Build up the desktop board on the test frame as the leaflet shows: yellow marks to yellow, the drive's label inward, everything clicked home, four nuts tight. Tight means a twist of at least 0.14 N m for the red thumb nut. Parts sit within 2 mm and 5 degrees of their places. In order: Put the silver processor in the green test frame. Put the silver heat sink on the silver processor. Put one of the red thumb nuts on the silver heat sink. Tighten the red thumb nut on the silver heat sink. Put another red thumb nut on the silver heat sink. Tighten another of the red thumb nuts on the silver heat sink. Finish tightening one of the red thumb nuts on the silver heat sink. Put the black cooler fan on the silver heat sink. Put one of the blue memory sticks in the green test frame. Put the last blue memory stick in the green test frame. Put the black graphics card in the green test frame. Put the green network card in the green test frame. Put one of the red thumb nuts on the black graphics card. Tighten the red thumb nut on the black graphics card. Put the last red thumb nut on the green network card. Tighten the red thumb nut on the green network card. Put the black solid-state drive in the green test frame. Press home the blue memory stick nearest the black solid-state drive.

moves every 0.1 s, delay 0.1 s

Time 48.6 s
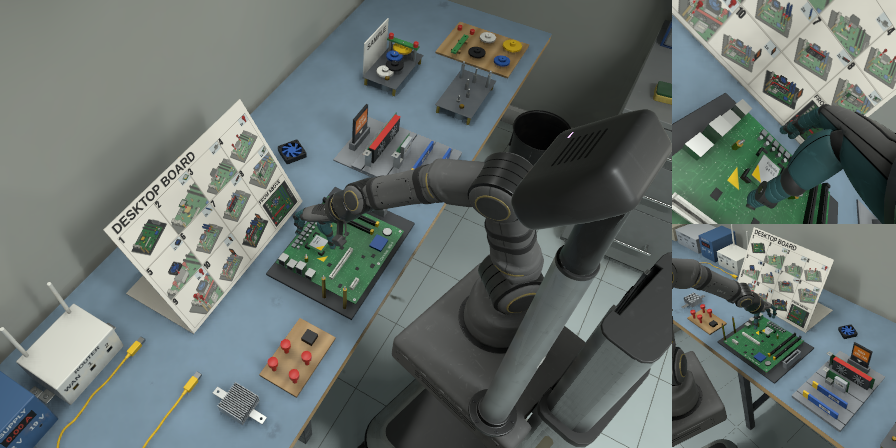C552 R487770450499600499414500551074t513496604i519580607m505585606e563677406

R478467446i501503498
R478469442i500503498
R476481439501501500500i500504498m500499500
R475494436t500502500i500507498
R474504433t500509501i500504499m500496500
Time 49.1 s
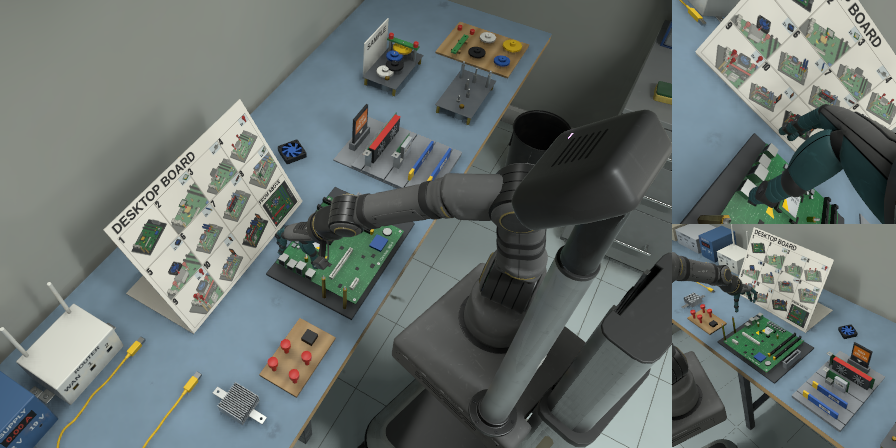C552 R478760429499600499414499551070t513498605i520579607m505581605e569676399

R474510432t499500500i500504498m501500500
R474512432t500498500i500501499m500501500
R474513433i500501499m500502500
R474513433i501502499
R475513433i501503498
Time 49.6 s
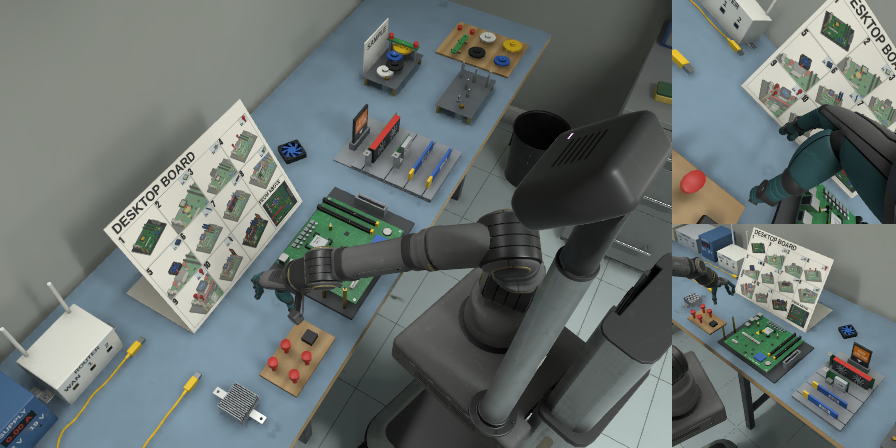C552 R467763403499600500414499552069t513498605i519579607m505581605e562681383

R475513433500500499500i501504498e481524469
R475513433t500505501i500506499m500497500e479524475
R474513433t500516501i499500500m500492500e478526477
R475512436t501526499i499494501m500487499
R478511443t500495499i500505499m500503500
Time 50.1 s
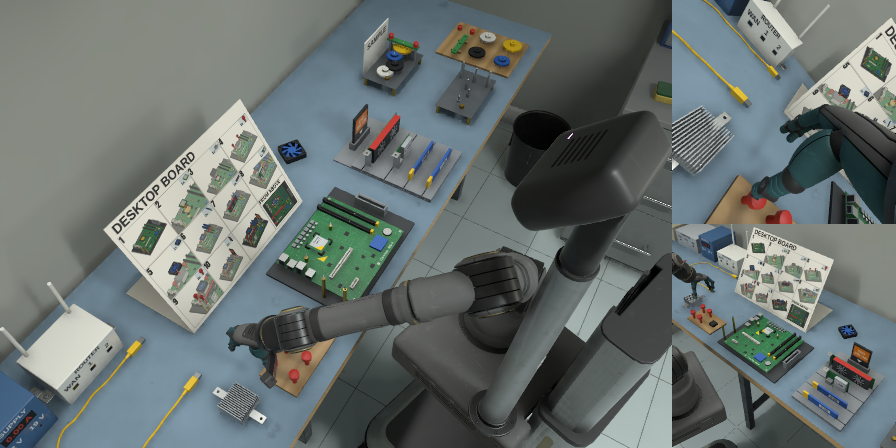C552 R457768377500600500414500552060t513506606i519581607m505576605e555690371

R483509454i501503498m500507500
R489506472i501504498
R495503486i500500499
Ri500502499
Rt500499500i500503498
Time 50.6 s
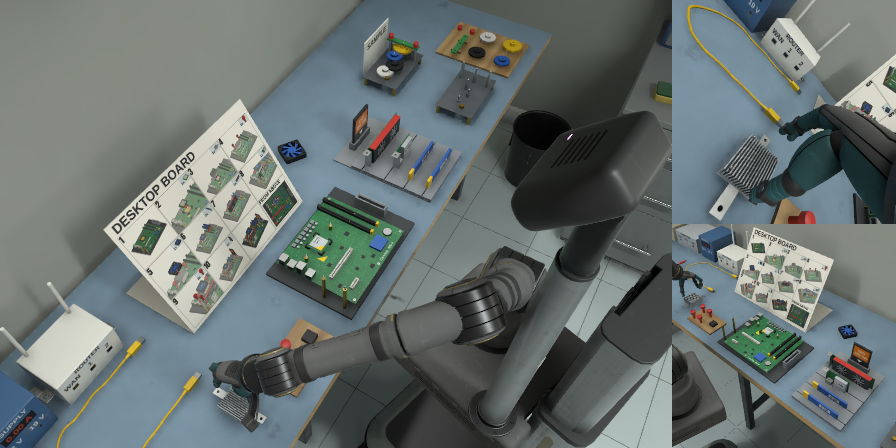C552 R452771362500600500414500552069t513498605i520579607m505580605e549699364

Ri500505498
R500499501t500511501i500503499m500495500
R500503501t500521500i500498500m500490499
R500513501t501525499i500495501m500488499
R500524501t500492499i501506498m500504500
R500528501i501507497
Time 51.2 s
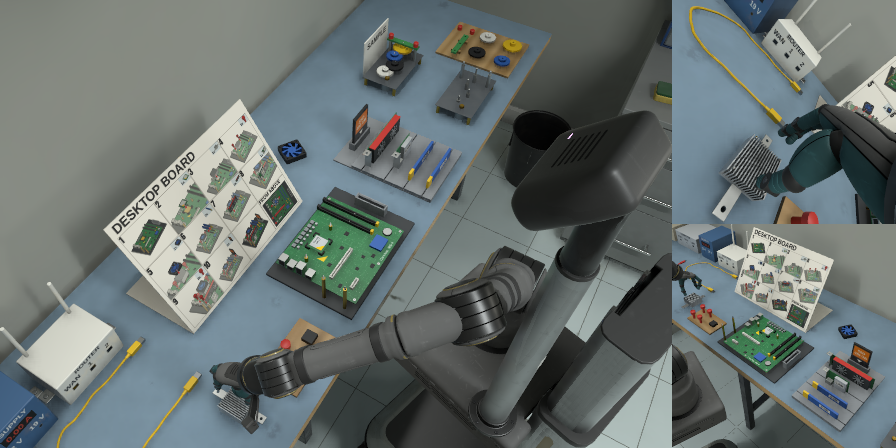C552 R452772362500600500414500552047t513514605i519575608m505572605e549699364

R499525501t499485499m500505500
R500519501t500499499i500503498m500495500
R500513501t500503499i500498499m500495500
Rt500505500i500495500m500495500
Rt500506500m500495500
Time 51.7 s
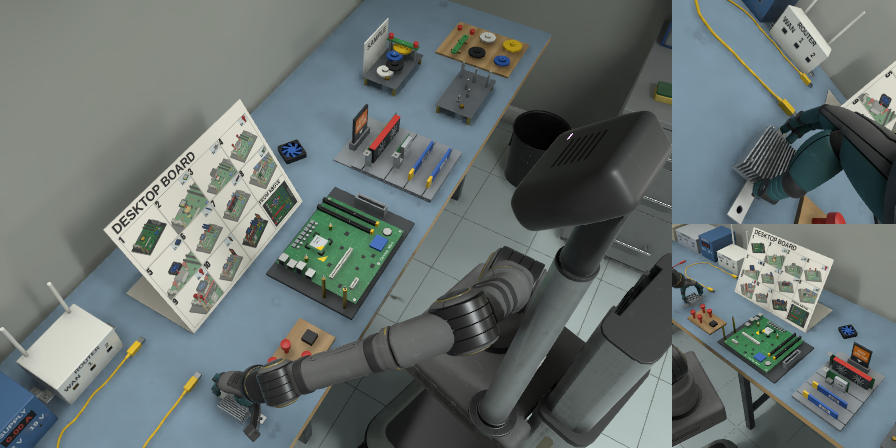C552 R451781362500600500414500552061t513504604i520581605m505574605e547703362

R500501501t500506500i500495500m500495500
Rt500501500i500495500m500500501
Ri500495500m500501500
Ri500495500
Ri500495500
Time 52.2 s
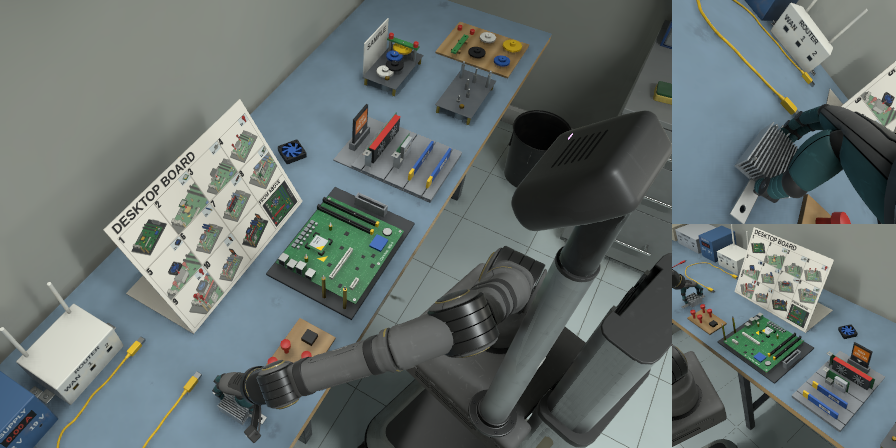C552 R451782362500600500414500552054t513506604i520573605m505573606e547703362

Rt500505500i500498500m500498499
Rt500514499i500495500m500494499
Rt501523498i499491500m500490499
R500496501t501524497i499489500m500490499
R500487502t502524496i499488499m500488498
R502475506500498500500i499487499
R507463517500493500500
R512456532500486500500m499488498
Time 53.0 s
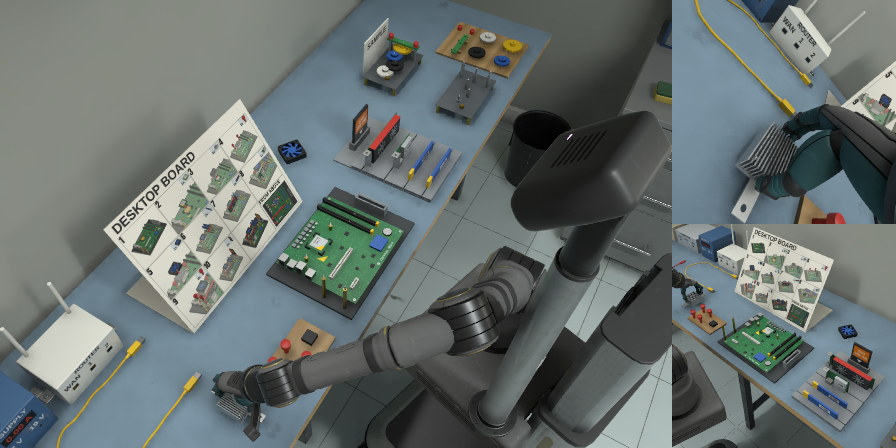C552 R451780362500600500414500551050t513509604i520571606m506572605e547702363

R518458547500479500500
R522464557500473500500
R526472563500470499500
R527477566500468499500
R528480568500467499500
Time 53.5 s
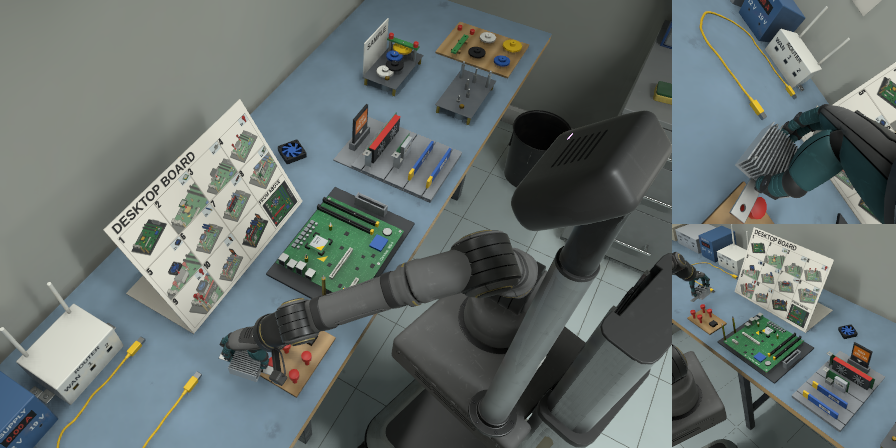C552 R458766378500600500404500527050t513508604i520571606m505571605e555685380

R528480569500467500500
R527479569500467501500
R527479569500466501500
R526479568499466501500
R526483568499466501500
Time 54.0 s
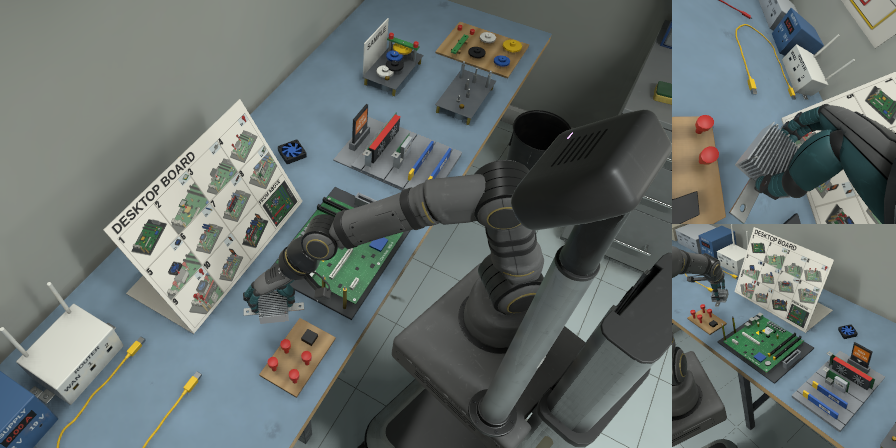C552 R469759404502600501401502484050t513508604i520571606m505571605e563677403

R526491567498466501500
R526502567498466501500
R525514566498467501500
R525523566499468500500e462519527
R525529565499468500500
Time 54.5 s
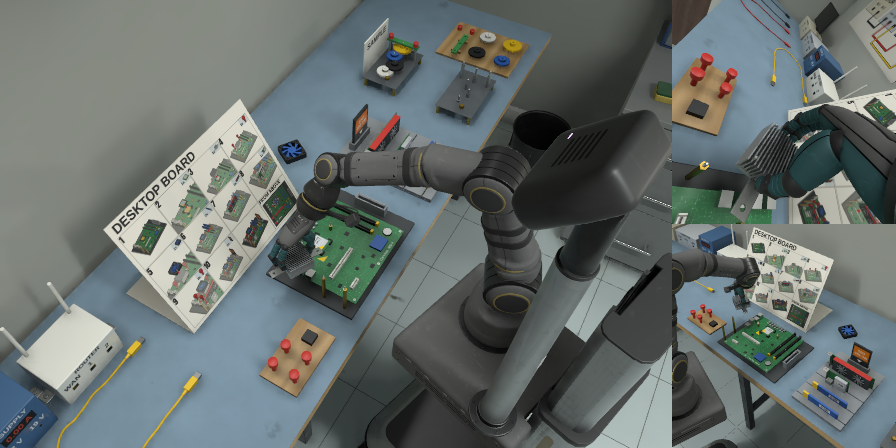C552 R479757430501600500418501443050t513508604i520571606m505571605e560678411

R525531562500470500500
R521531552500475500500
R517528540500481500500
R510519524t500523497
R506510512500494500500
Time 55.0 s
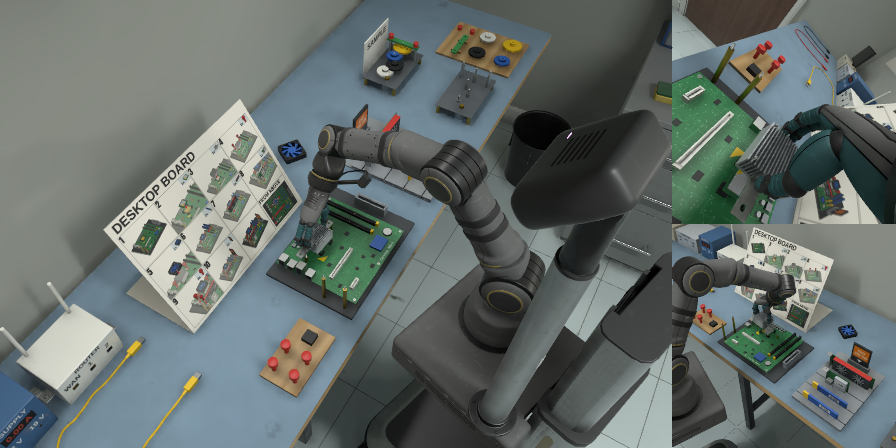C552 R488768452501600500445500417050t513508604i520571606m505571605e547688424

hold
hold
hold
R500500501500501500500
R500502501500502499500
R500504501
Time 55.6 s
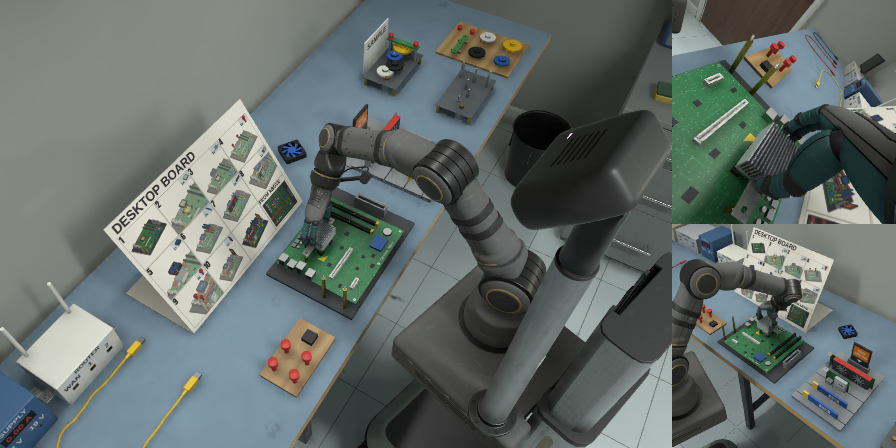C552 R489771455501600500449500414051t512508605i520571606m505571605e545690426

R500506501
R500507500
R500508500
R501508500
R501507500t502524496
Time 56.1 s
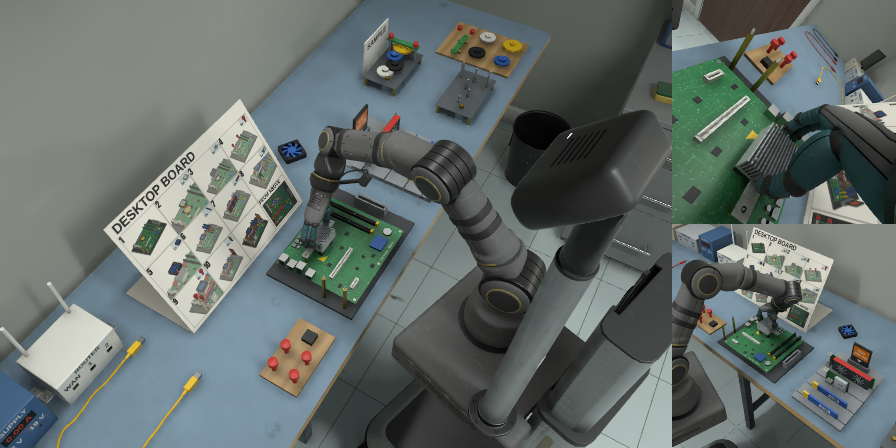C552 R489773455502600500448501415051t512508605i520571606m505571605e544691426

hold
R500502500
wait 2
R500500501
Rt502518498i499491499m500491499
Rt501506500i500497500m500497500
Rt500499500i500501500m500501500
Ri500501500m500501500
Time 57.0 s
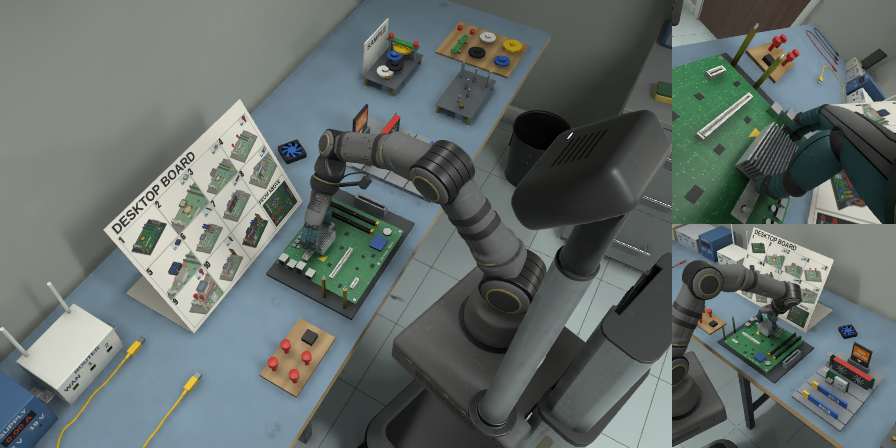C552 R489775455501600500448501415053t512507605i520572605m505572605e544691427

Rt500499500i500502500m500502500
Rt500498500i500502500m500502500
R500499500t500493500i500506500m500506500
hold
Rt500496500i500503500m500503500
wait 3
R501490501
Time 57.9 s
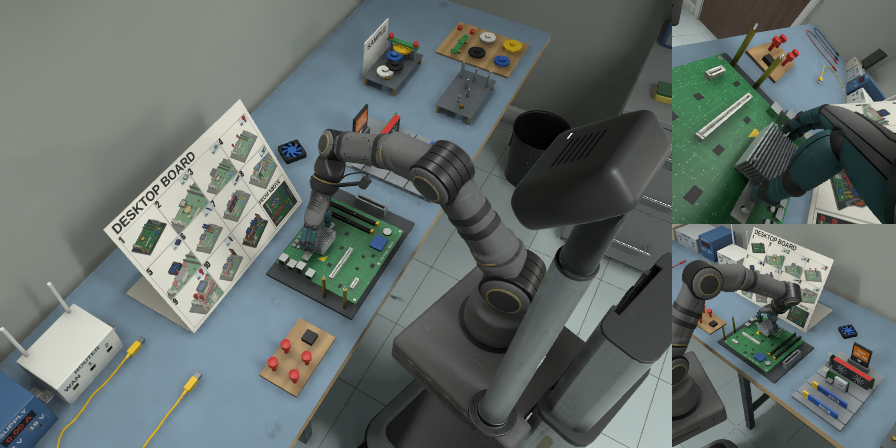C552 R489775455502600500448501415066t512500605i520578606m505578605e544691427

R501479499t500502500i500498500m500497500
R499467491500497500500t500507500i500492500m500492500
R496463480500493500500t500511500i500489500m500488500
R491472463500487500500t500511500i500489500m500488500
R488486448500481500500t500510500i500489500m500489500
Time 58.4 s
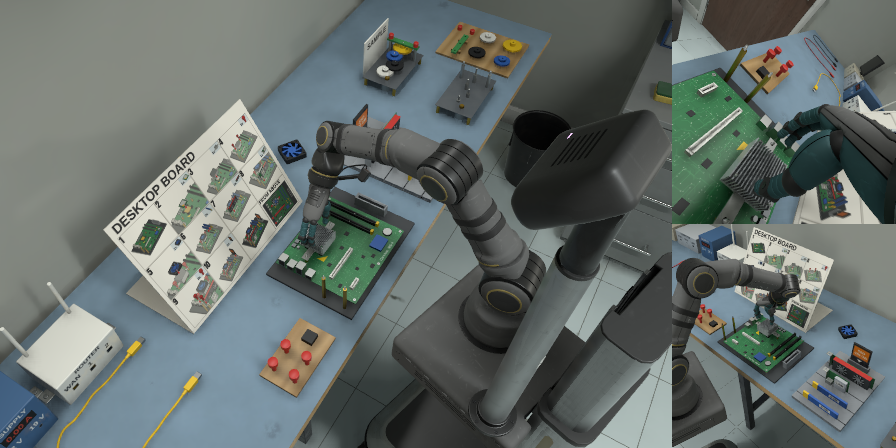C552 R488766451501600500451501413050t512507605i520570606m505569605e547688425

R486498437499478500500t500510500i500495500m500495500
R485504432499476500500t500503500i500495500m500496500e492499479
R484506431499476501500t500503500
R484507431499475501500m500497499
R484507431499475501500t501509498i500495499m500495498
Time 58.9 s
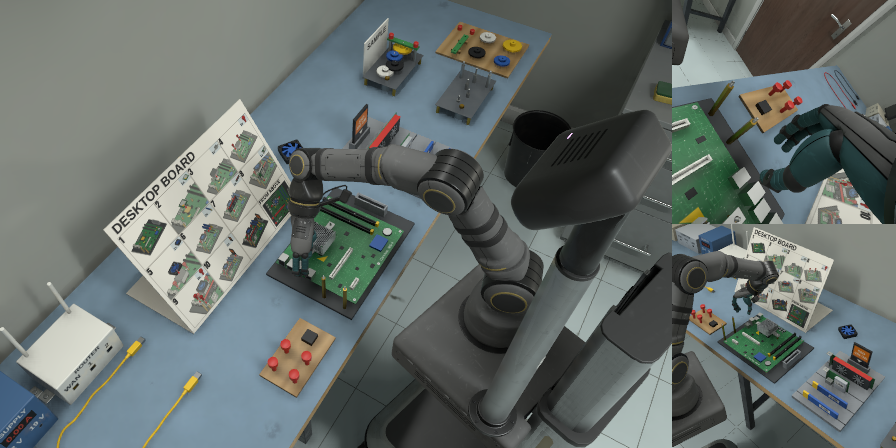C552 R482765427501600500478500402032t512516605i520561606m505561605e546687417

R484507431500475500500t500502500i500498500m500499500
R485507430500476500500i500501500m500501501
R485507432500476501500i500502500
R487506439499479501500t500499500
R489505449499482501500
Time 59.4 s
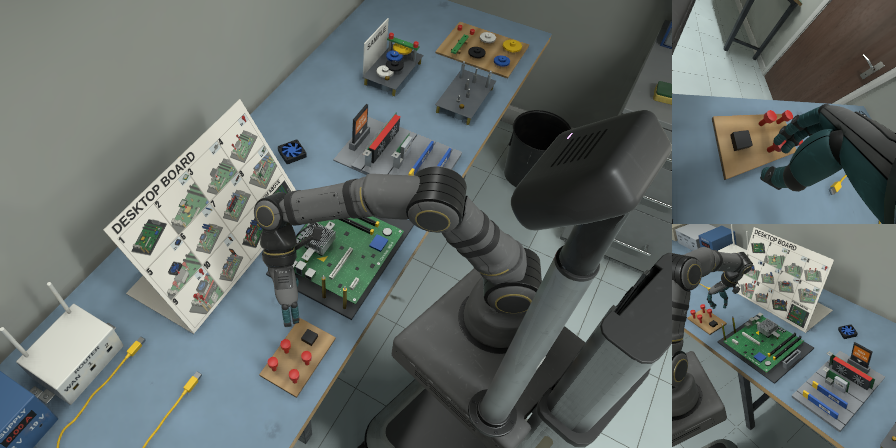C552 R476768401501600501511500401028t513519605i520560605m505560605e540690410

R493503466
hold
R499500494500497500500
hold
R500499500
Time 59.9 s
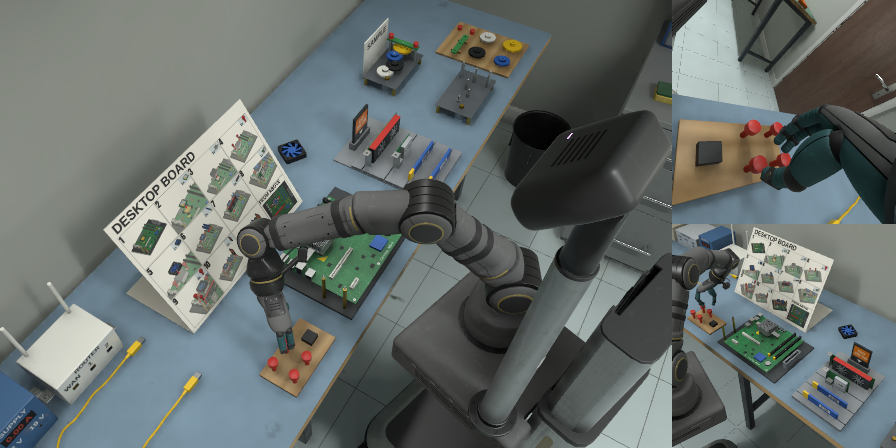C552 R473769390500600500524500403029t513519604i520560605m505560606e536693407

hold
R501500501
R501507501
R501514501
R501519501
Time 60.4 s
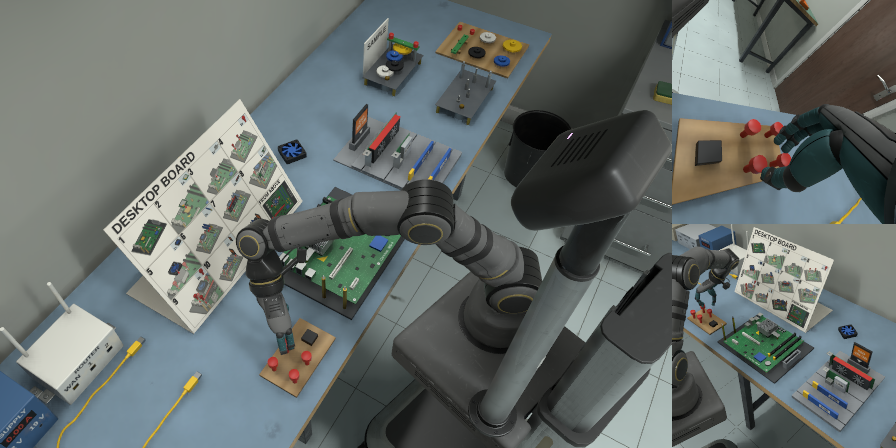C552 R473770389500600500525500403029t513519604i520560605m505560606e535693407

R501521501t500503500i500498500m500497500e494506498
R501518501t500505500i500496500m500494500e495505497
R501514501t500505500i500496500
Rt500505500i500496500m500494500
Rt500504500i500496500m500494500
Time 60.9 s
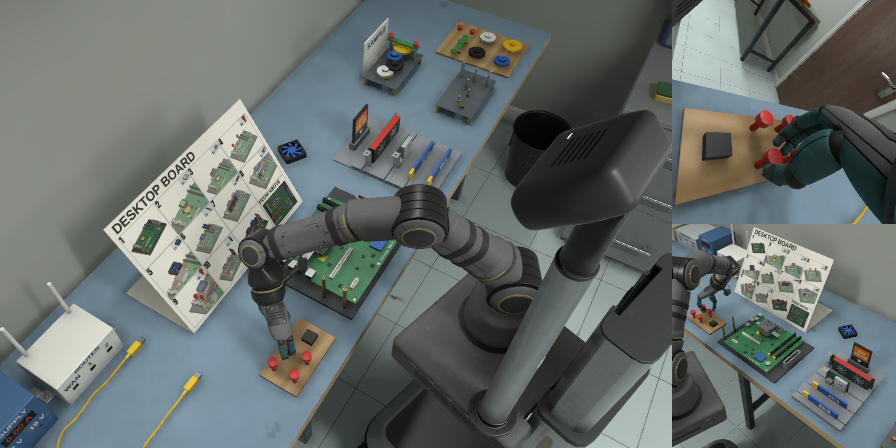C552 R473777389501600500524500403020t513523604i520556605m505555606e533695406

Rt500504500i500496500m500494500
Rt500499500i500496500m500499499
Rt500501500i500499500m500498499
Rt500507498i500499499m500496498
Rt501514496i499497499m500494498
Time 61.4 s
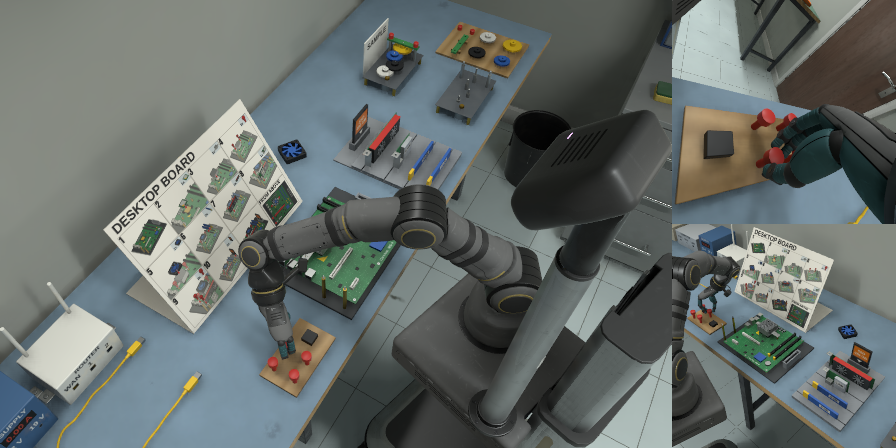C552 R473778390500600500524500403017t513523605i520553605m505551605e533696406

R501500501t501515496i499496499m500494498
R501498501m500493497
R501490501i499494498
R501481503
R503473515499497501500t501512496
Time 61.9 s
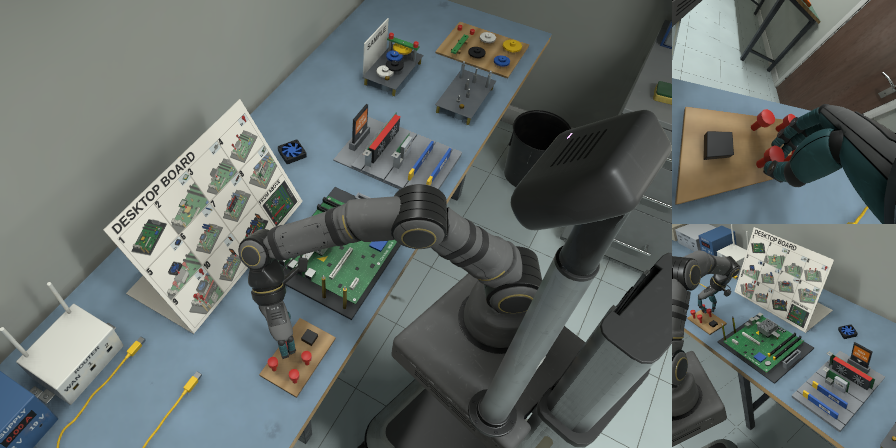C552 R473777390500600500524500403014t513525604i520553605m506551606e533695406

R505471530499493500500
R507475546499489500500
R509481557500486500500
R511487563500485500500t501514496m499492497
R512490566500484500500
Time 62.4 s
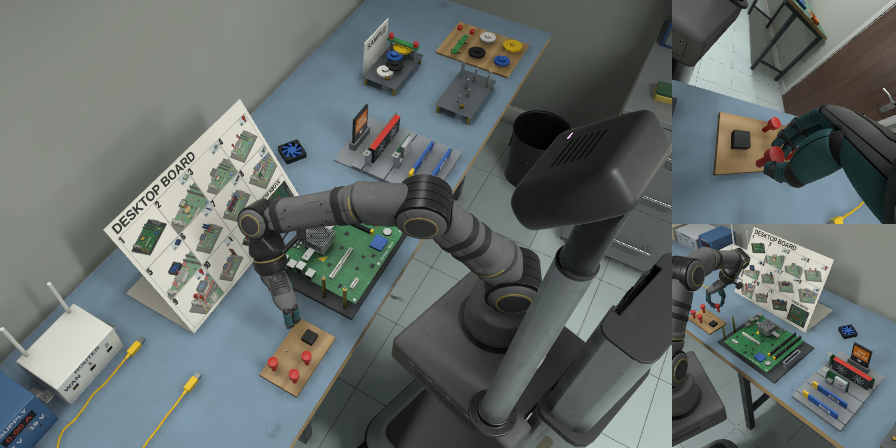C552 R475767403500600500535500406014t513525604i520553605m506551605e535694410

R512490567500484500500
R511492568500484500500
R511495568500484499500
R511500566501484499500e489521521
R511505558501486499500e490521519
